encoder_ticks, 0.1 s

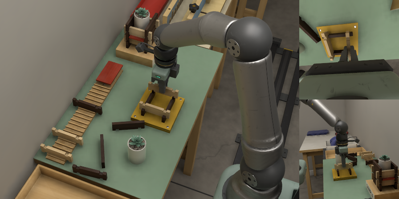R joints 26 16 -8 115 2 49 -34, 407 -232 80, 0 0 -100, -1 -100 0, 8. Torso joints 457. Camera 113 688 1135, 23 -61 -76, -93 -37 2
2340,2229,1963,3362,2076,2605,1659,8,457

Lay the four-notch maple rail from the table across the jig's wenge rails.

2341,2232,1963,3365,2077,2598,1658,0,457
